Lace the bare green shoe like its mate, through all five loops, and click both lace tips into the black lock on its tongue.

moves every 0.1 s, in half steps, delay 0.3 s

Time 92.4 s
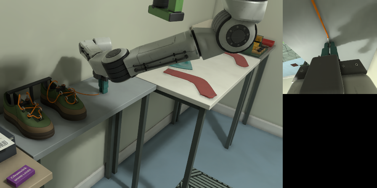C528 R474665557505600506427500568014e493595474

R489500486497500503500
R479500476494500506500
R473500470492500506500
R477500475493500504500
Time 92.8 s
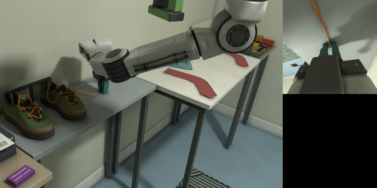C528 R473665556505600505427500568018e493595474

R484500482496500504500
R491500492
hold
hold
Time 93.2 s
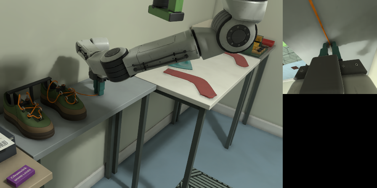C528 R468665551501600501427500568018e492593472

R499504499
R499506499500496500500
R497508497
R499506499500496500482
R499504499
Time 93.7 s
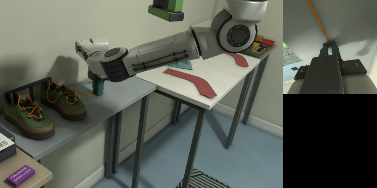C528 R467665550500600500427500568018e492593472

R500502500500498500500
hold
hold
hold
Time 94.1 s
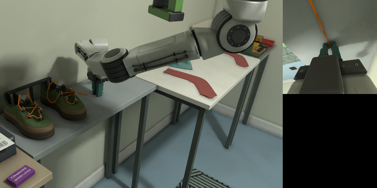C528 R467666550500600500425500566016e492594472

R500500500
R500492500
R499478499497502503500
R489452489490506510500e480456500
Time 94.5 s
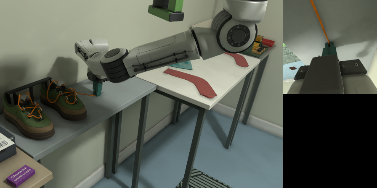C528 R467666550500600500425500566005e492594472

R477430477479514518500
R463416463465524536500
R455410452455532548500
R449406447452536560500e476398513
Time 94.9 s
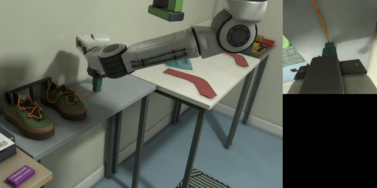C528 R465658548495600496427499568005e490590472

R447410445454538567500e482402510
R446424444457540572500e489436494
R445440442461540577500e493476470
R446456444468540578500e496500456
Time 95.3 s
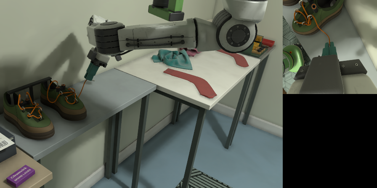C528 R455639538456585472446499584005e485572474

R452468446475540576500e497504449
R460484452483536568500e500514449
R466494458489530559500e501514459
R473508468493518541500e503516480
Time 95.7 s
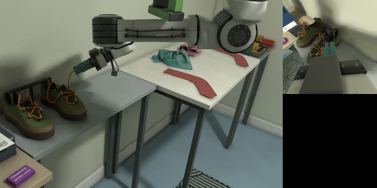C528 R444627526412540476473500596005e483565469

R480520477497508523500e503514494
R486522486500502511500
R491516492500502506500
R496510496
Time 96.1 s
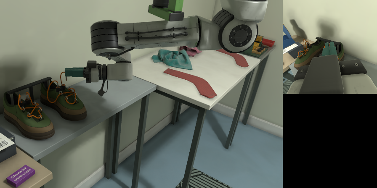C528 R437626518400504491491500600005e483568461

hold
hold
hold
R500506500
